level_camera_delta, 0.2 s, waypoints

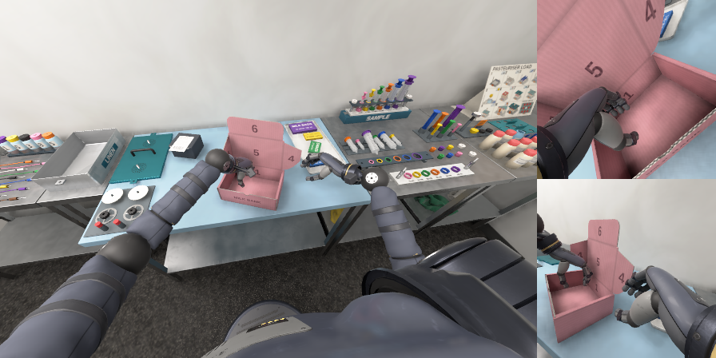R 143 490 454, -66 73 17, -29 -46 84, 36, tips 15 21 125, 21 72 125, 4 72 125, -13 73 122, -28 75 110. L -93 567 480, 0 100 1, -42 1 -91, 47, tips 15 -17 124, 21 -79 125, 4 -80 125, -12 -81 121, -27 -84 109. Base. Head -19 50. Camera 1493, 0 76 65, 100 0 0

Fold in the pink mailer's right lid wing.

R516503515495527509499t499501499r500499500l500500500 L501549501500498500505t500504500i500498500m500499500r500499500l500501500 B500500500 E501500
